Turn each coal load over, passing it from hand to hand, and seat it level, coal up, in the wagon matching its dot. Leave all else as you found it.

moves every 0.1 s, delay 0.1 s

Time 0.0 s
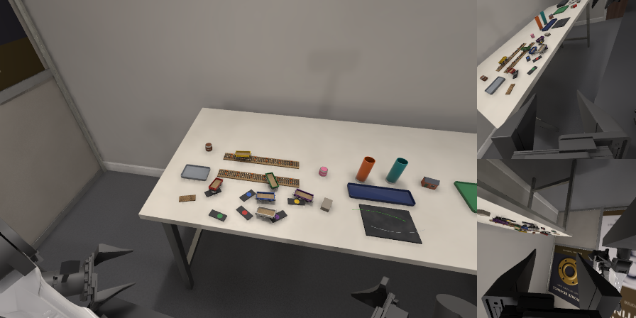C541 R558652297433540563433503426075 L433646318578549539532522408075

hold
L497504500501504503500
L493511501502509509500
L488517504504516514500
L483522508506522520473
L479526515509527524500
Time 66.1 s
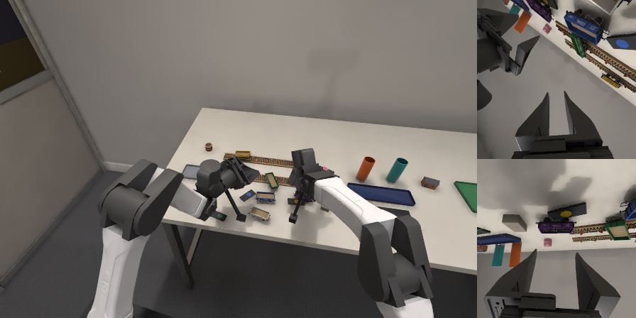C541 R562661398533561572413490548072 L514642397566504575445570545028

R475489492502468496500 L504507508518507515500
R472491488502467496500 L503508509518507514500
R473492487503471497500 L502507508516506512500
R477493489503475497500 L501504508514505510500
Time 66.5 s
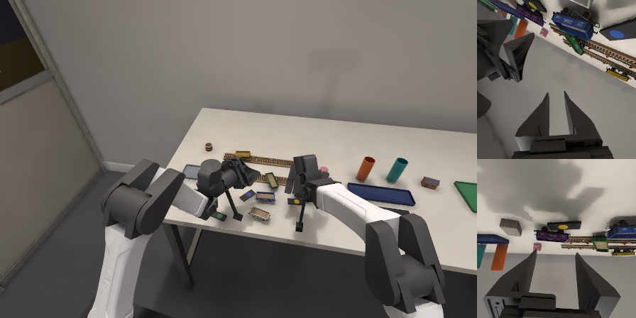C541 R556666392515564575403495524072 L515644398570503571439555557028

R481492495505480498500 L501503507512504508500
R484490499506484499500 L500501506510503507500
R487487502506490500500
R491483503505494501500 L501501505505501502500
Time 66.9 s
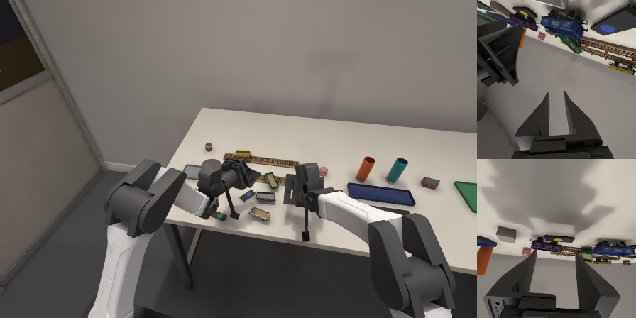C541 R554670389506566575400498510072 L515645398572502570438546563028

hold
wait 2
R494497507503498501500
R495514509502498500500
R498522512501499500500
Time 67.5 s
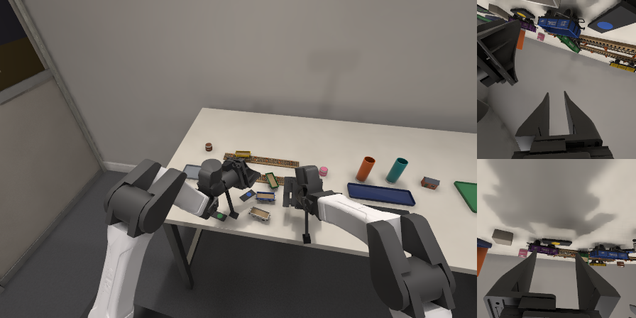C541 R553671388503566575400498506072 L515645399572502569437544564028

R501527515
R502529515
R503525511
R501516510
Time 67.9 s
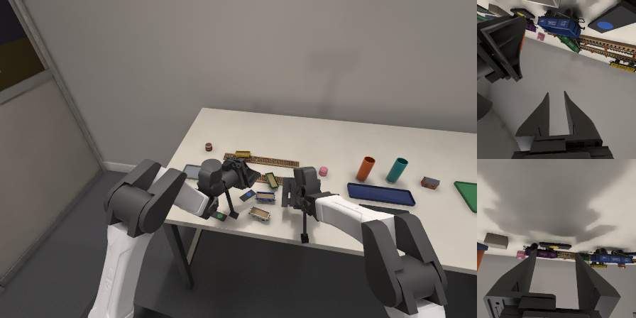C541 R553675391504565576400498507072 L515645399572502569437544564028

R501508511
R502509509
R502509507501499500485
hold
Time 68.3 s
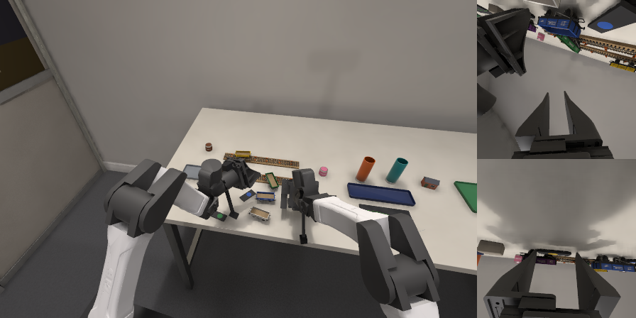C541 R553678392504566575400498506072 L515645399572502569437544564028

hold
R502508505500500500493
hold
hold
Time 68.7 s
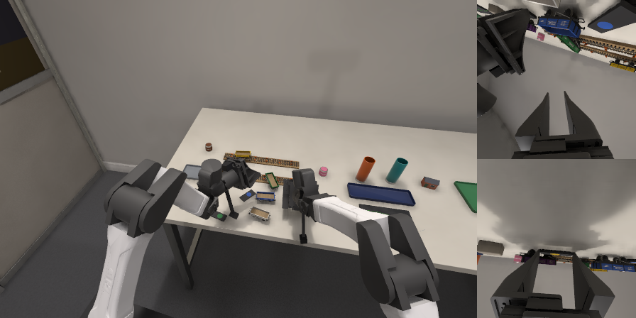C541 R553678392504565576400498506061 L515645399572502569437544564028

hold
hold
R500493504503501501500 L506501501508504504500
R497480503505502501500 L512502499514507509500
R495477500506502501500 L519504496521511514500
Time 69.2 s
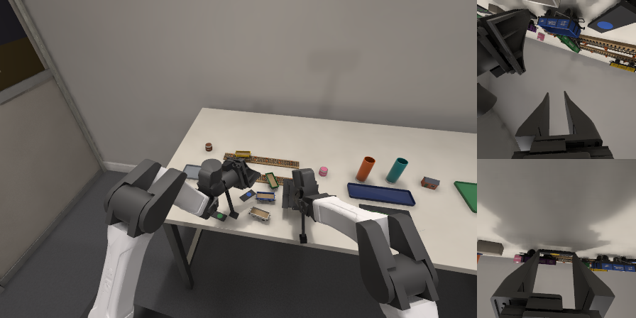C541 R553678392504565576400498506061 L515645398572502569437542565028

R494478495505501501500 L524505494526513517500
R493483485500498499500 L530505491530515519500
R491487475496494498500 L535506488534517520500
R493481472493488495500 L537505487538518521500
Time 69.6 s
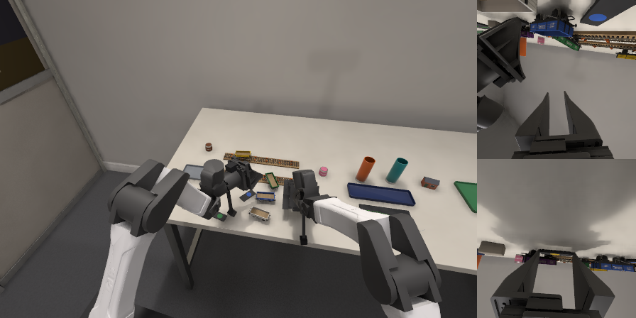C541 R552677390503565576400498506061 L520646397578500562439521576028

R499472470490482493500 L537504487541519521500
R509463473489474490500 L538502486544519521500
R519455478489467488500 L538500485545519520500
R527456477489460487500 L540499484547519518500
